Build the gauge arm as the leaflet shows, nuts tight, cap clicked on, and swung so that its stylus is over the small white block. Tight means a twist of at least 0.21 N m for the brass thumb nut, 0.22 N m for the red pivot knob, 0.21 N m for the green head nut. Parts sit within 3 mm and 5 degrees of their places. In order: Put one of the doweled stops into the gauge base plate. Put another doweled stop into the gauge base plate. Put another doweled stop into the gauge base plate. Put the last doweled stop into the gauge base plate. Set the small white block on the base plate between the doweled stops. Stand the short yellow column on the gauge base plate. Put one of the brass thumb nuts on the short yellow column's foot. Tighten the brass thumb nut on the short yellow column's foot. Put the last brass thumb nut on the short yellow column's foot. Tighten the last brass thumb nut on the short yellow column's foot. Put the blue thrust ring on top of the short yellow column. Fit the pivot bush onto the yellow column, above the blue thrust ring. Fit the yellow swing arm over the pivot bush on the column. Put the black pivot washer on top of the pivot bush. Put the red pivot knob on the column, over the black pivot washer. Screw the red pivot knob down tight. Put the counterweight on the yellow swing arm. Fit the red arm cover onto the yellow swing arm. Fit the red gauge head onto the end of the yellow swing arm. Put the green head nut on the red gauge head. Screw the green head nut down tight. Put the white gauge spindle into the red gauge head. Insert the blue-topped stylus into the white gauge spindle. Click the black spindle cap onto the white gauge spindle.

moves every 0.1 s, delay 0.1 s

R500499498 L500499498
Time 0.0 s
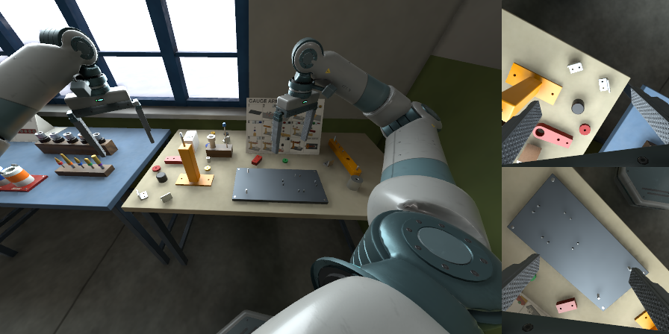C541 R538585375500600500417500444128e611554355 L404579364500600500417500444128e388542285 E466541

L500493498
L500484498e505482501
L500474498e507472500
L500469498e508465498
L500474498e508472499
L500483498
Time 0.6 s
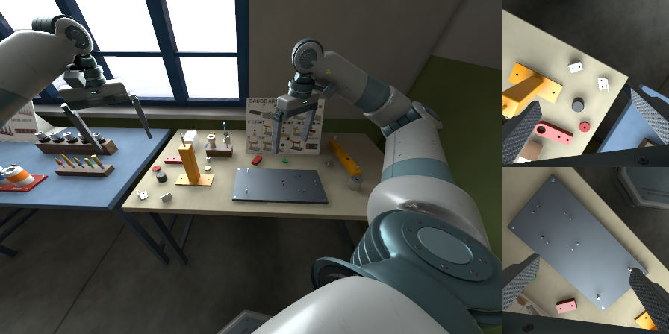C541 R538585375500600500417500444128e612554354 L404573363500600500417500444128e389536285 E466541

hold
R499499499
hold
hold
hold
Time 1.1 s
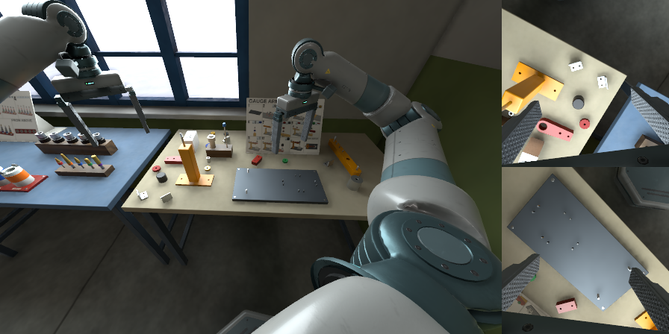C541 R538585375500600500417500444128e611554355 L404569363500600500417500444128e390531284 E466541

hold
L500499497
L499498496
hold
hold
L500499498
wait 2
B502500498
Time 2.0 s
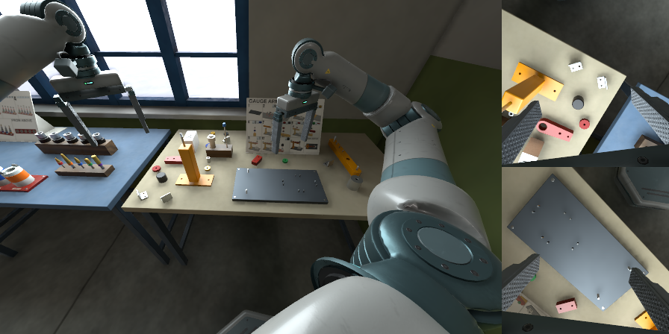C541 R538585375500600500417500444128e611554354 L404569363500600500417500444128e389531284 E466541

B507499491
B515498481
B524497470
B532496460
B539494451
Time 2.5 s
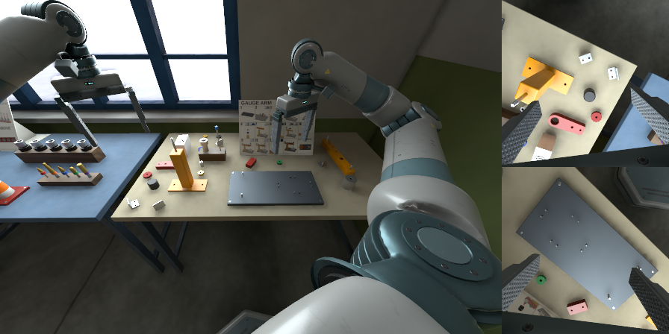C541 R538585376500600500417500444128e611554355 L403569364500600500417500444128e390531285 E466541

B545493443
B549492437
B552492432
B555491429
B556491428
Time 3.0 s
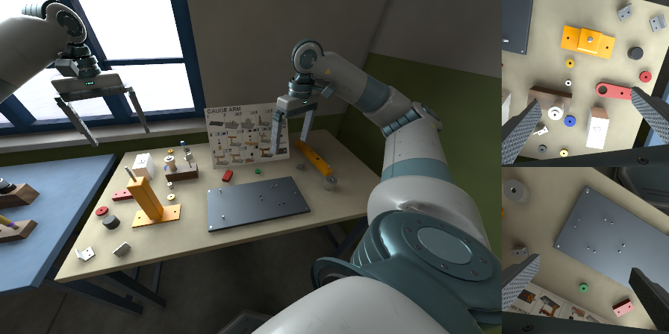C541 R538585376500600500417500444128e612554355 L404569363500600500417500444128e390531285 E466541

B555491430
B553491432
B549492436
B544493442
B538494451
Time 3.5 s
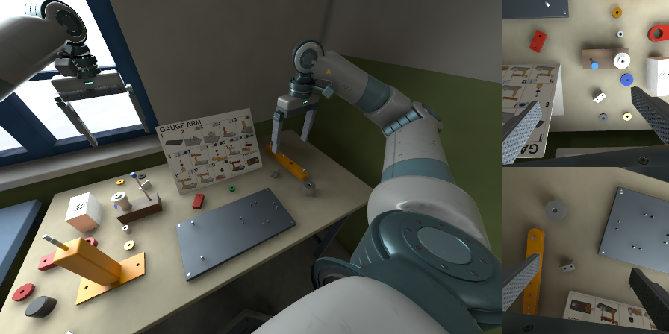C541 R538585375500600500417500444128e610554354 L404569363500600499417500444128e390531279 E466541

B532495460
B524497469
B516498479
hold
hold
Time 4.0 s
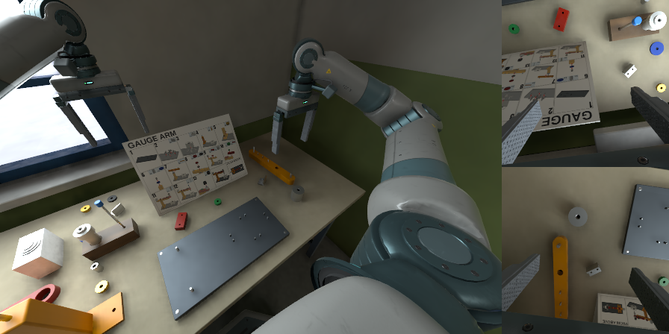C541 R538585375500600500417500444128e612554353 L404569362500600499417499444128e389531282 E466541

hold
hold
hold
hold
hold
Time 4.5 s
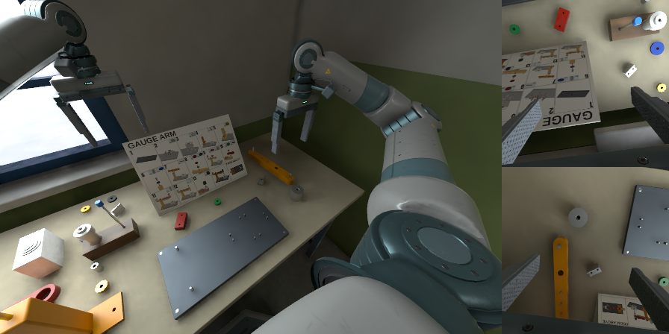C541 R538585375500600500417500444128e611554354 L404569363500600500417500444128e390531284 E466541

hold
hold
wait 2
E501500
E517504
E546512
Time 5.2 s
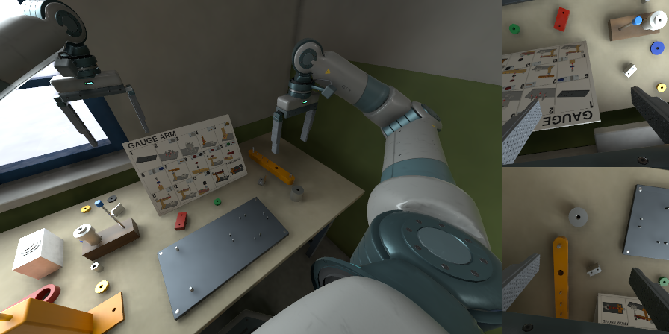C541 R538585375500600500417500444128e612554354 L404569363500600500417500444128e390531284 E466541

E579520
E603527
E609528
E593524
E561515
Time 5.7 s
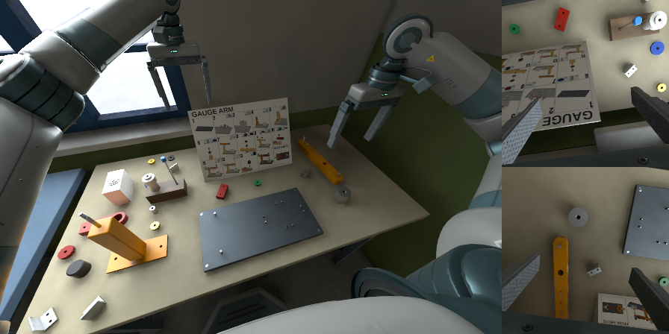C547 R589583353500600500402500479128e650552307 L460567392500600500402500479128e418529323 E488547

hold
hold
hold
hold
hold
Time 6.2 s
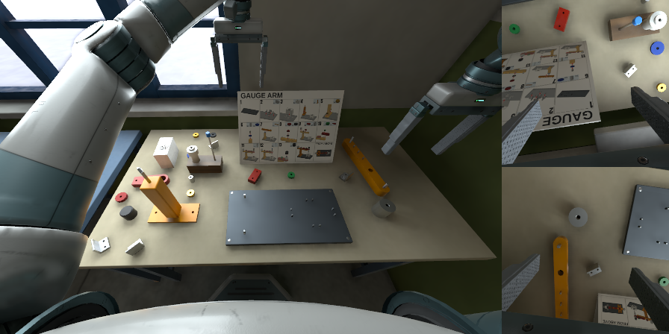C550 R613582333500600500400500500128e662551275 L495566398500600500400500500128e439528340 E500550

hold
L492503499500498500460e496499500
L484508501500495500460e486498498
L468519504500490500460e471497497
L455531506500485500474e460507497
L446544507500481500500e451519496
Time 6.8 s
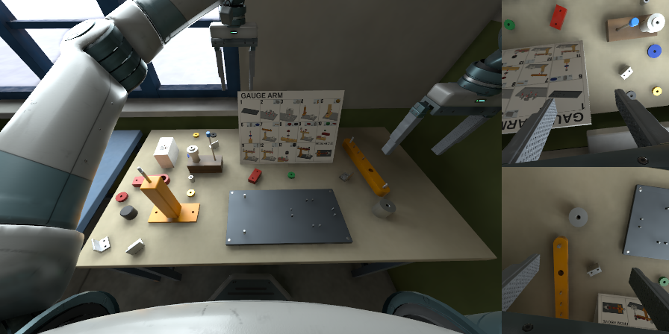C550 R613582333500600500400500500128e662551275 L487572399499600500400499491067e431528340 E500550

L443555507500478499500
L445564507500477499500
L450569506500476499500
L457574505500476500500
L463577504500477500500e473542495
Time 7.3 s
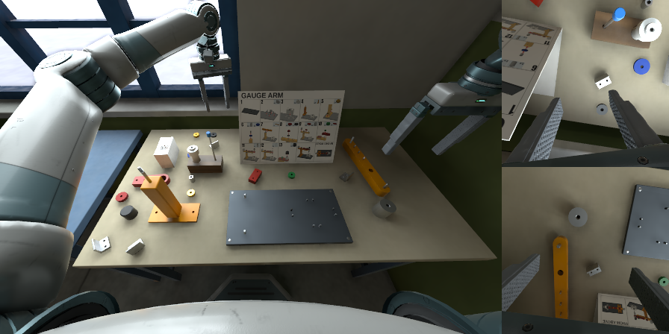C550 R613582333500600500400500500128e663551275 L467596402500600500408500461067e412542338 E500550

L470576503500478500500
L476571502500480500500
L483556501501483500500
L489540500501488500500
L493522500
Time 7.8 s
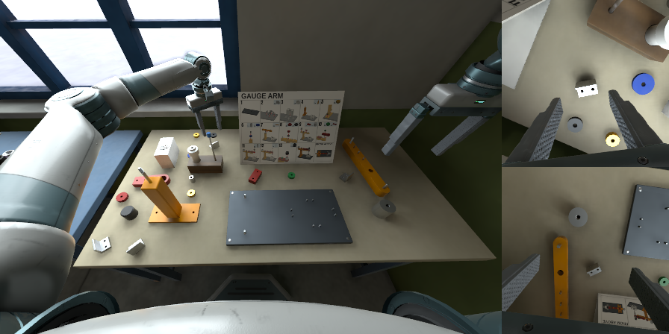C550 R613583333500600500400500500128e663551274 L458622403500600500421500439067e406555336 E500550

hold
L498503499500499500500
hold
hold
hold
hold
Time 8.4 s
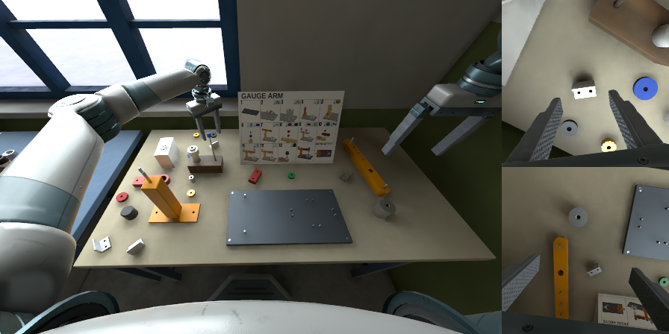C550 R613583333500600500400500500128e663551274 L457626404500600500423500436067e405558336 E500550

L499504499
L500510499
L500521499
L501530499
L500534499
L500534499
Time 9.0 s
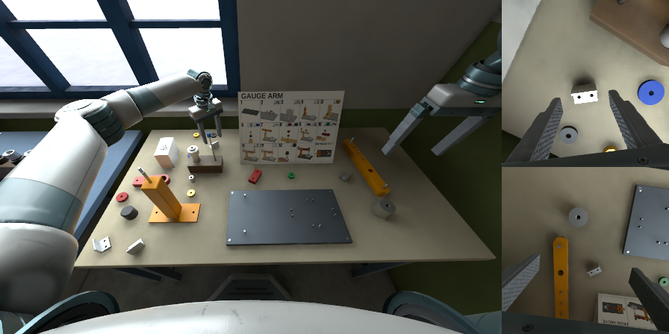C550 R613583333500600500400500500128e663551274 L458633404500600500423500436067e406562336 E500550

L499529499e505514500
L499522499
L499513499
hold
hold
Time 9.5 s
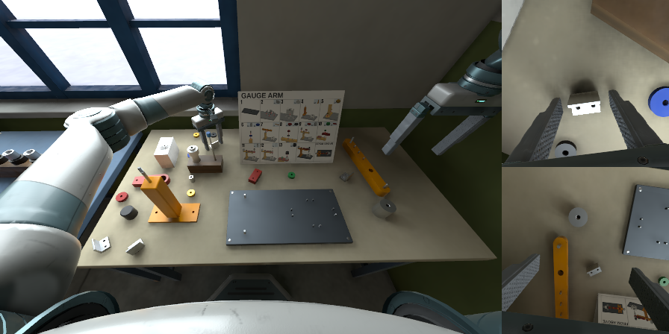C550 R613582333500600500400500500128e663551275 L458643404500600500423500436067e407567335 E500550

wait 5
L500499499
hold
hold
L499499499500500500460
L499499499500500500460
L499499499500500500460
hold
hold
hold
L499499499501500500460
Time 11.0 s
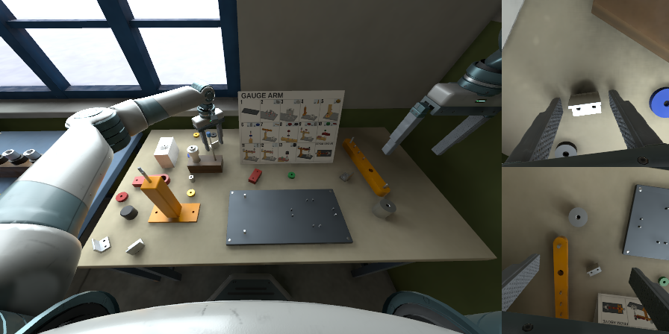C550 R613582333500600500400500500128e663551275 L458643404500600500423500436042e407567335 E500550

L499500499500500500490
L499495499500500500490
L500487499500500500490
L504472496500502500500
L512455491500504500500
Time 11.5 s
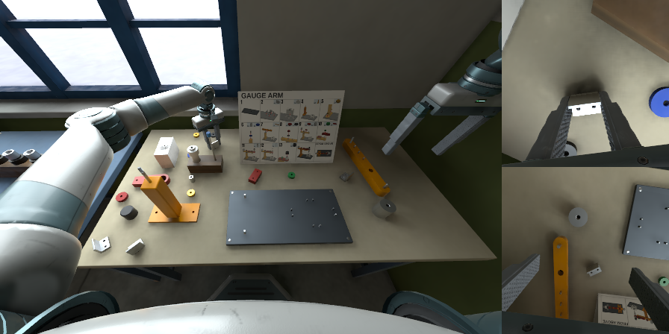C550 R613582333500600500400500500128e663551274 L458641404500600500423500436040e407565335 E500550

L521440484500506499500e500469503
L530430477500509500500
L537427472500511500500
L541427469500512500500
L547434466499512500500
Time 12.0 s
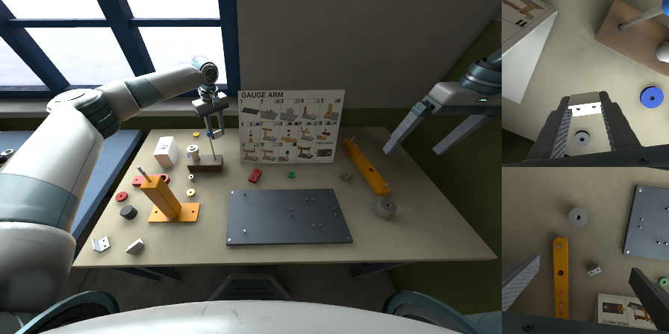C550 R613581333500600500400500500128e663551275 L466620398500600501418500443040e407554336 E500550

L553444461499512500500
L560466457499512500500e531480508
L564491454499512500500
L563518454499512500500
L559539457499512499500
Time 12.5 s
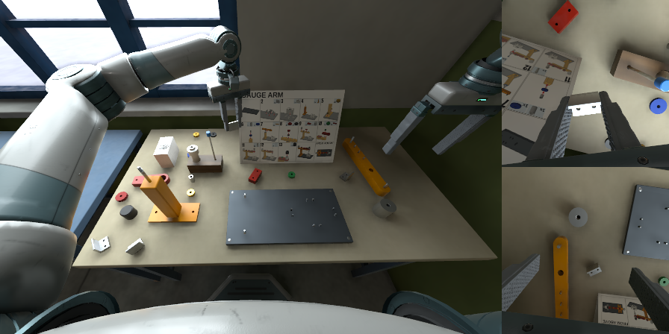C550 R613582333500600500400500500128e663551275 L491602382499600500409499459040e419545340 E500550

L553552461500511499500
L547557466500511499500
L539551471500509499500
L529539478500507499500
L518524486500505499500
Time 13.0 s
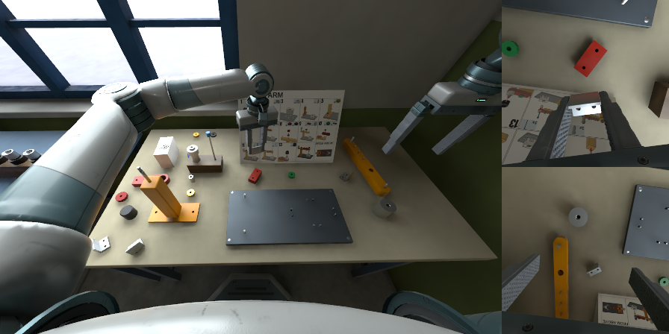C550 R613582333500600500400500500128e662551275 L511622368500600500404500473040e430558342 E500550

L508512492
hold
hold
hold
hold
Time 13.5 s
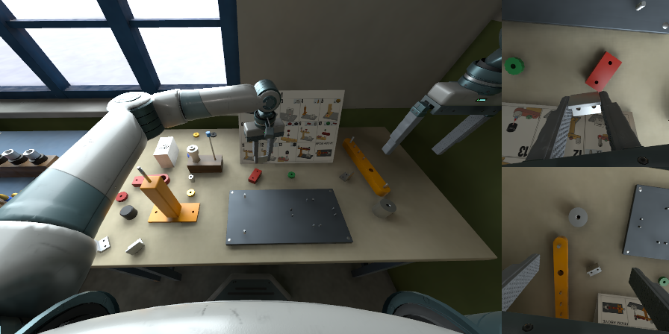C550 R613582333500600500400500500128e662551275 L514626365500600500403500476040e432560342 E500550

B496498500
B486491500
L500498498 B473481500
L502497496501500501500 B463474500
L503496495 B460472500
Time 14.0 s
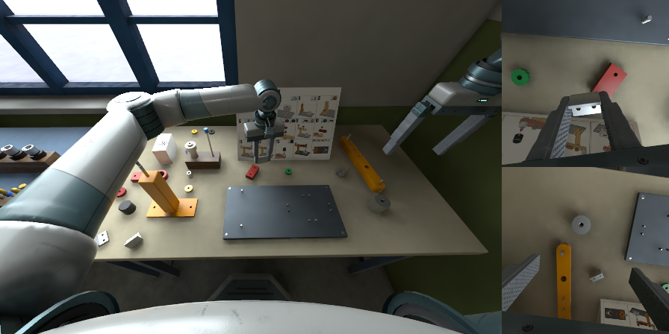C550 R613582332500600500400500500128e664551273 L515626364501600499403500476040e433560341 E500550

B464475500
B474482500
B488492500
hold
hold
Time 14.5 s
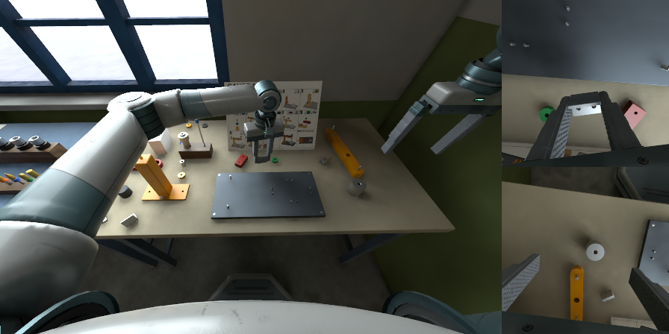C550 R612582334500600500400500500128e661551277 L513626366499600500403500476040e431560343 E500550

hold
hold
hold
hold
hold
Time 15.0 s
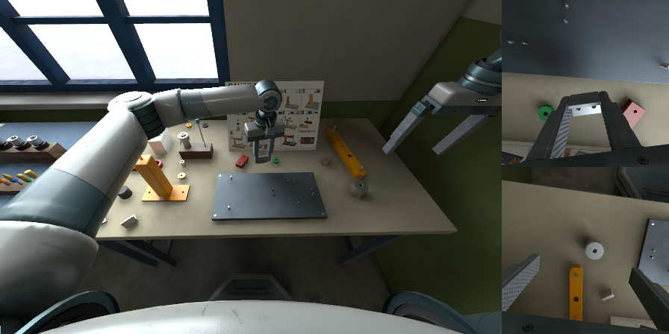C550 R613582333500600500400500500128e662551275 L514626365499600500403499476040e432560342 E500550

hold
hold
hold
hold
L504499495500501500500
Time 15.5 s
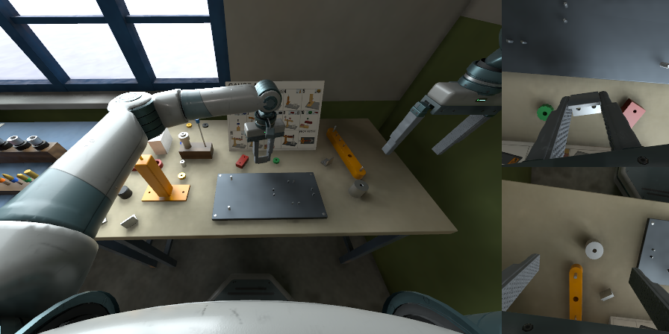C550 R613582333500600500400500500128e662551275 L514626365500600500403500476040e432560342 E500550

L511499491500503500500
L525499482500506500500
L538498473500509500500
L550498464500511500500
L557499459500513500500
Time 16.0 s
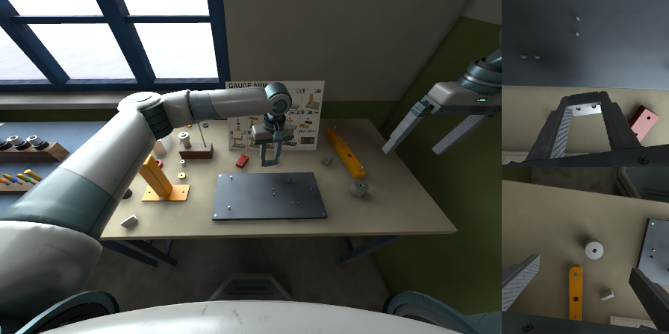C550 R613582333500600500400500500128e663551275 L522626360499600500402499482040e438560342 E500550

L556503459500513499500
L550507464500511499500e547504496
L533512475500508499500
L518514486
L506511494
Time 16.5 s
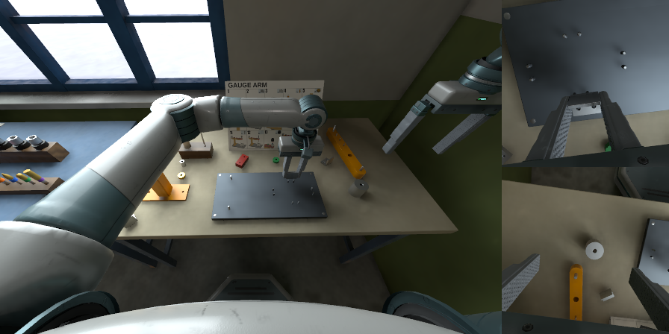C550 R613581333500600500400500500128e662551275 L542628347499600500400499497040e456561342 E500550

hold
hold
L499500499
hold
hold
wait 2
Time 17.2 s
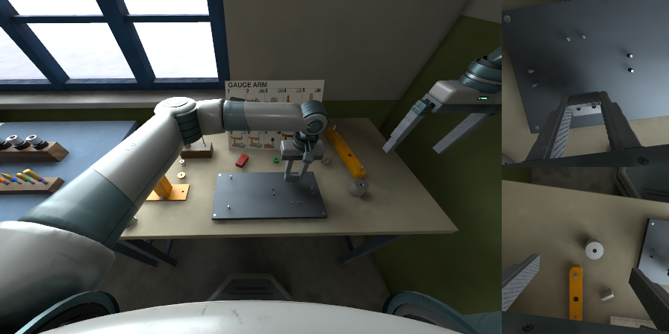C550 R613581333500600500400500500128e662551275 L543631346500600500400500498040e458563341 E500550

L499500499
L499501499
L499503499
L499505498
L499506498
L499506498
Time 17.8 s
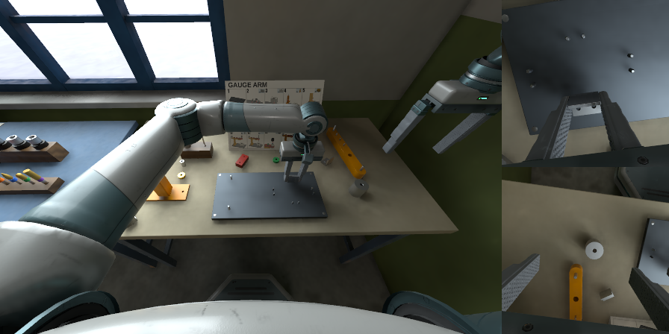C550 R613581333500600500400500500128e662551275 L543633346500600500400500498040e458564341 E500550

L499506499
L499506499
L499507499
L499507499
L499507499
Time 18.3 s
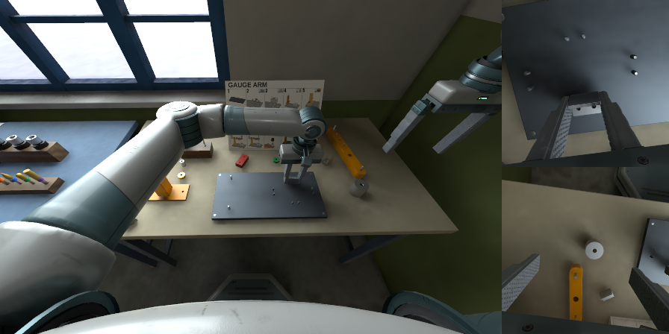C550 R613581333500600500400500500128e662551276 L543635345500600500400500498040e458565341 E500550

L499506499
L499505499
hold
hold
hold
L499501499500500500526
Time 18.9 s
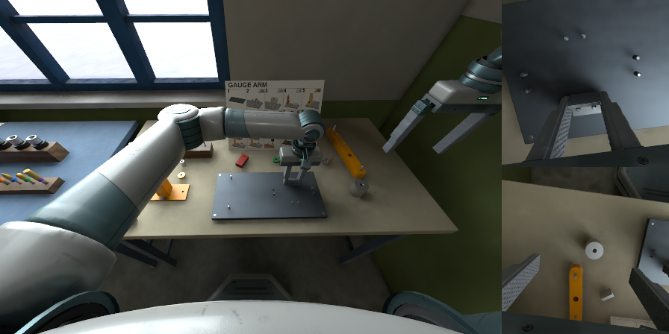C550 R613581333500600500400500500128e662551276 L543638346500600500400500498040e458567341 E500550

hold
hold
hold
L499495499
L499490499
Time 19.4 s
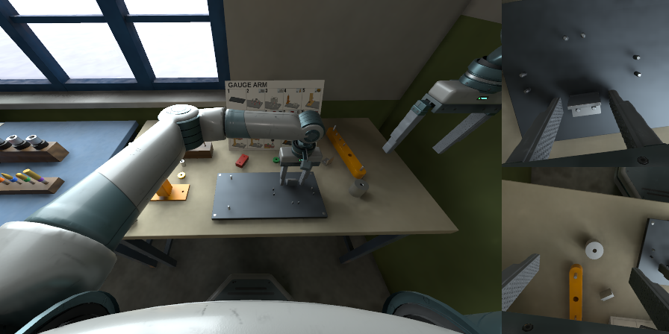C550 R613581333500600500400500500128e662551276 L543638346500600500400500498066e458567341 E500550

L499478499
L499463499
L499457499501504500500
L499462499501512500500
L499474499500518500500
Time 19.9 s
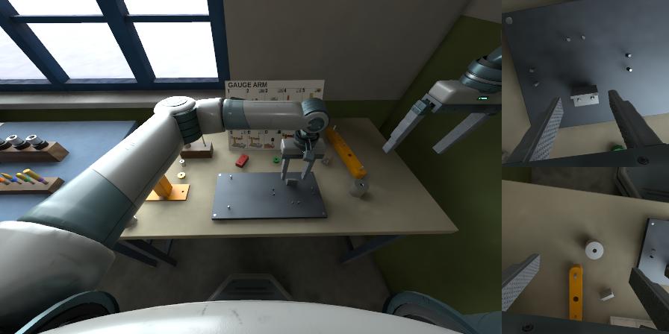C550 R613581333500600500400500500128e662551276 L543626346500600500400500502066e458560341 E500550

L499484499500518500500
L499492499500514500500
hold
L499498499
hold
